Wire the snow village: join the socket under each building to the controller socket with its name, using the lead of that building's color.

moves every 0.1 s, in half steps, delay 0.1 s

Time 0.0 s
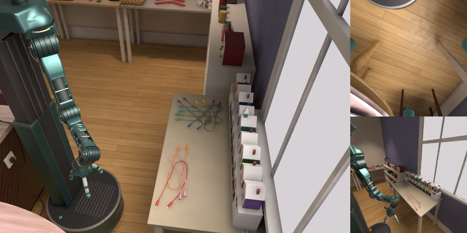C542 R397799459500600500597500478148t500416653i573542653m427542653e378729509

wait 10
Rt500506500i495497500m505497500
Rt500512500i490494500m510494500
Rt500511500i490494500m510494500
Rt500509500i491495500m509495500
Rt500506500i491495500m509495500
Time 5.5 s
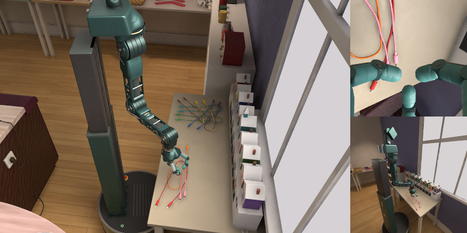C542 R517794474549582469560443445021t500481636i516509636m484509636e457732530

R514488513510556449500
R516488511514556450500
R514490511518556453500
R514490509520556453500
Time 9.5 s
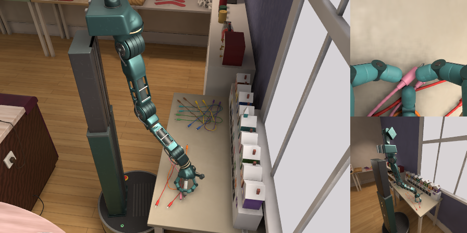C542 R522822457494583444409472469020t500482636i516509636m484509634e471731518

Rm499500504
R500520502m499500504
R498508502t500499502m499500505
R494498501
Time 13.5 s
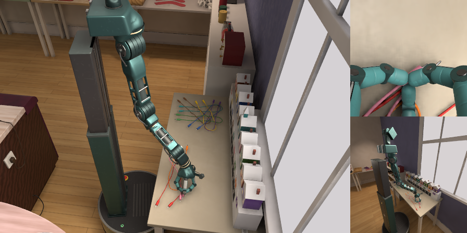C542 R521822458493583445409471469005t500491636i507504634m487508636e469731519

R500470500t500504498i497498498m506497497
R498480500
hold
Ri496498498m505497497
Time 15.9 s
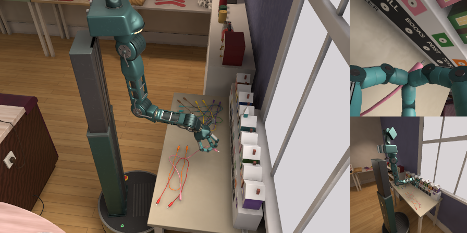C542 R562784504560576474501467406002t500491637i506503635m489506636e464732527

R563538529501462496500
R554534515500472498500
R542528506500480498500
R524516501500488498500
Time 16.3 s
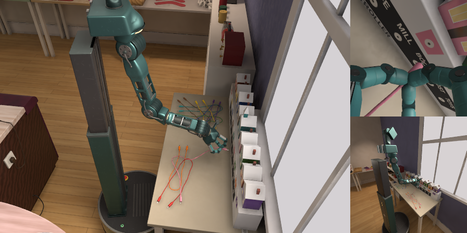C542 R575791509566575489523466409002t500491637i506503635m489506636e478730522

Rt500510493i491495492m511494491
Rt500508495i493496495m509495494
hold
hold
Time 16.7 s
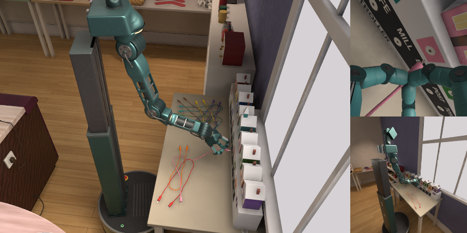C542 R577792510567574492526466409002t500491637i506503635m489506636e482728520

R514500501500498500500m509495493
R526500503500496498500i492496494
R526500501
R515504499500498498500
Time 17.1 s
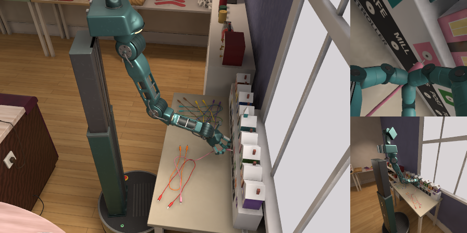C542 R580792510567574493527466410002t500491637i506503635m489506637e485727520

R509504498
R509502496t500509494m510494492
R511500496t500510493i491495493m511494491
R515498497t500511492i489494491m512493490
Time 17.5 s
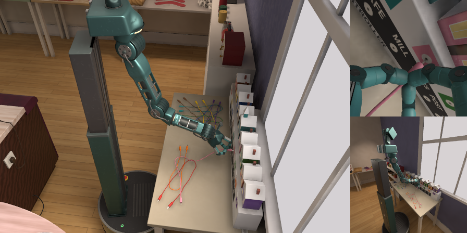C542 R581793510568573494528466410002t500491637i506503635m489506637e488726519

R517498497
R519496498m513493489
hold
hold
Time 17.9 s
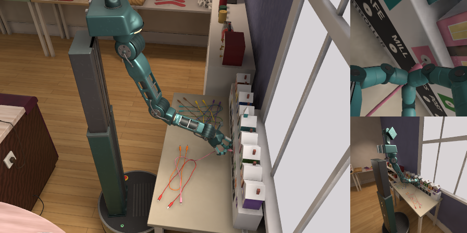C542 R581793510567574494528467410002t500491637i506503635m489506637e488726518

hold
hold
hold
hold
hold
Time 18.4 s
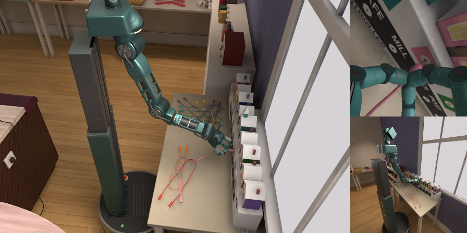C542 R581793510567574494528467410002t500491637i505503635m489506637e488726518

hold
hold
hold
hold
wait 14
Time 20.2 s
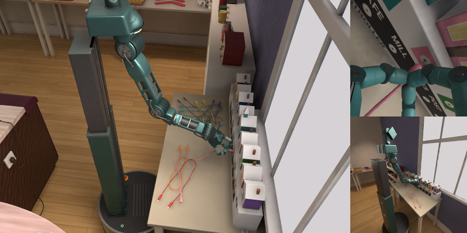C542 R582793510567574494528467410002t500490637i505503634m489506636e488726518

hold
hold
hold
hold
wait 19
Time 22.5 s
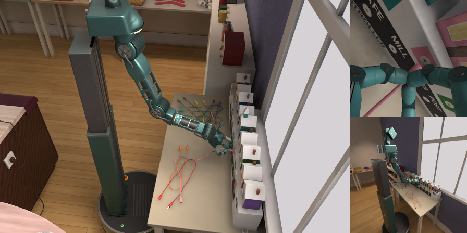C542 R582793510567574494528467410002t500490637i505503634m489506636e489726518

hold
hold
hold
hold
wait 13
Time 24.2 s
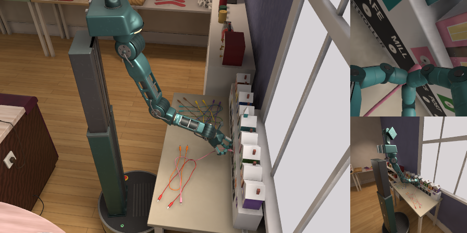C542 R582793510567574494528467410002t500490637i505503634m489506636e489726518

hold
hold
hold
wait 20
R513498497
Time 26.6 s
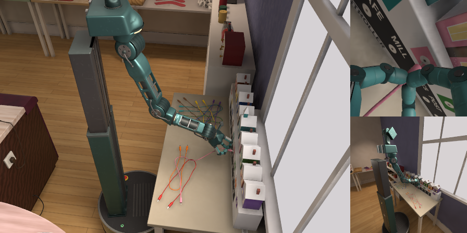C542 R582793510567574494528467410002t500490637i505503634m489506636e489726518

R507498497
R498496500
R496496501
R497496504
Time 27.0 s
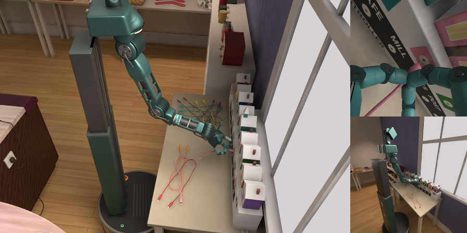C542 R581792510568573493528466410002t500490637i505503634m489506636e488726519

R502494502t500509494i494496495m509495493
R505494503
R508496502
R510500500
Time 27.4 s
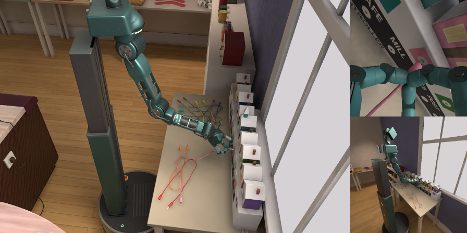C542 R582791510568573493528466410002t500490637i505503635m490506636e487727519

R511502498
R511500498t500510493i492496494m510494492
Rt500511492i491495493m511493491
Rt500512492i490494492m512493490
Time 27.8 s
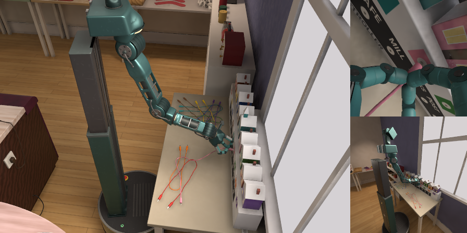C542 R583792510568573494528466410002t500490637i505503634m489506636e488726519

hold
hold
Rt500512491
hold
hold
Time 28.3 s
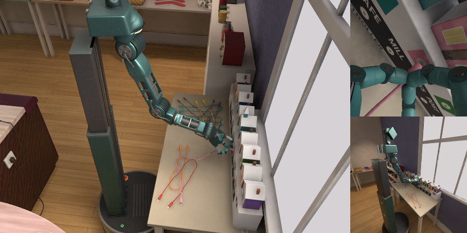C542 R583792510568573493528466410002t500490637i505503635m489506636e489726519

R506500499
hold
hold
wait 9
R509500498499502494500t500514490i488493490m515492488
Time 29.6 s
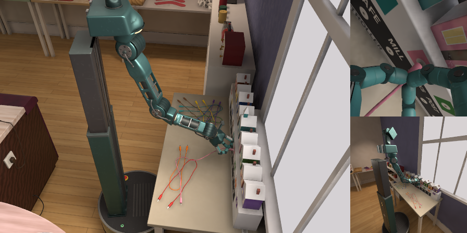C542 R583792510568573493528466410002t500490637i505503635m489506636e489726519

R511502496497502487500t500516488i486492487m517490485
R514502493498502481500i485492486m517490484
R516502491498504481500t500516487
R524498491
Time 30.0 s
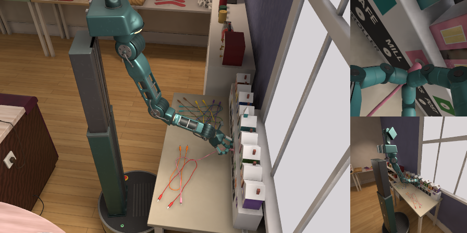C542 R583792510573568492524464410002t500490637i505503635m489506636e487727519

R530492492
R535488491
R537486489m518490484
R539486490
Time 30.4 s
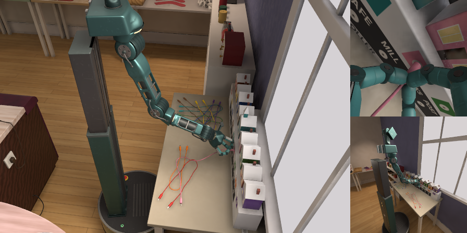C542 R585792509574566491522463410002t500490637i505503634m489506636e487726519

R537488489
R520494494
R503500496
R500502498
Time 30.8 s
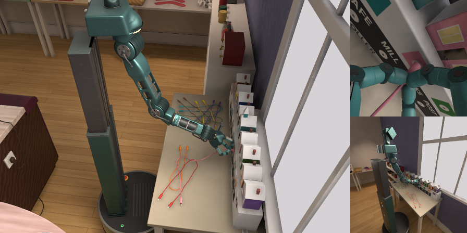C542 R585792509575566491522463410002t500490637i504503634m489506637e488726519

R500502498
hold
hold
R500500498t500516488i486492487
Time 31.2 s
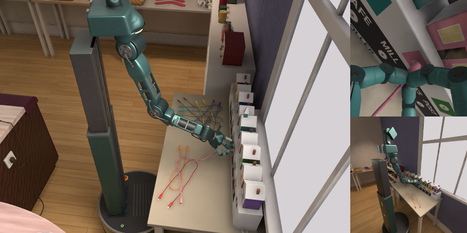C542 R585793509576565491521462410002t500490637i504503634m490506637e486727519

Rt500511491i491495491m512493488
R498500500t500500497i503502499m502499496
R498498500t500492499i511506502m495503499
R496494499t500491500i511507503m493504500
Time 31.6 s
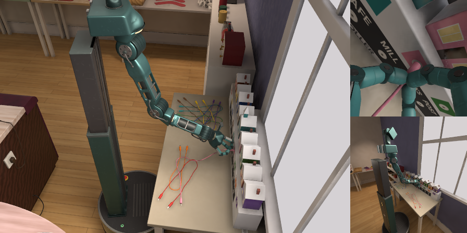C542 R585793509576565490521462410003t500489636i505503633m490506636e486727519

R492488500t500491501m493504501
R485478501t500497500m497502501
R477470502500502500500
R452474494500516502500t500501500
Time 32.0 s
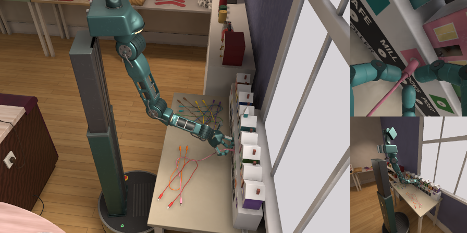C542 R583789509576564490521462410021t500480636i516509636m483510636e482729521

R428482483501532506500
R405490466502542509500
R395494452503548507500
R391500441503550507500
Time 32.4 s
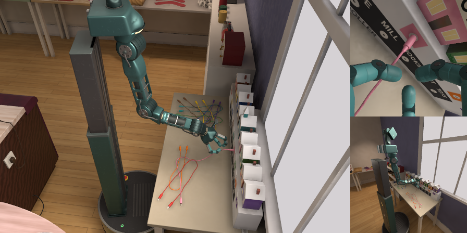C542 R567786504569568475502463407021t500481636i516509637m483510636e464732527

R393502433505548507500
R396504430504548509500
R398506428505548507500
R398508428505548507500
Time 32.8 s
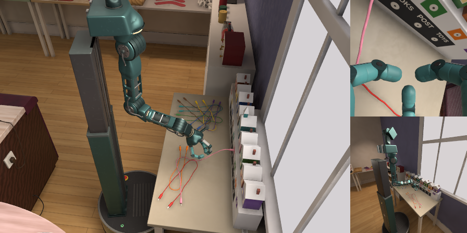C542 R547786491555572458476466409021t500481636i516509637m483510636e454732532

R399508426507548507500
R399510424507548507500
R401512423507550506500
R403514425507552506500
